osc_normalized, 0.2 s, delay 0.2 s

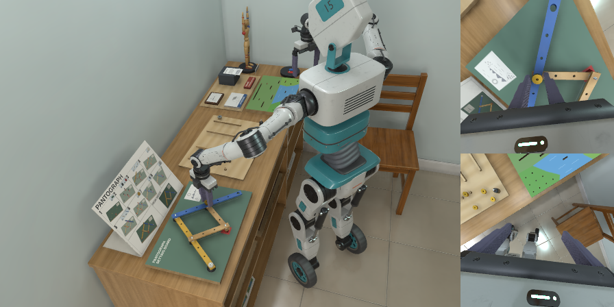R 417 -143 331, 0 0 -100, 0 -100 0, 128. L 155 631 69, 0 0 -100, -98 -18 0, 33. Base. Camera -918 1071 1344, 66 -36 -66, -53 -84 -8

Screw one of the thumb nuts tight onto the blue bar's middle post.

[0.000, 0.000, 0.000, 0.000, 0.000, 0.000, -1.00, 0.004, 0.003, -0.001, -0.001, 0.002, 0.723, 0.48, 0.000, 0.000, 0.000]
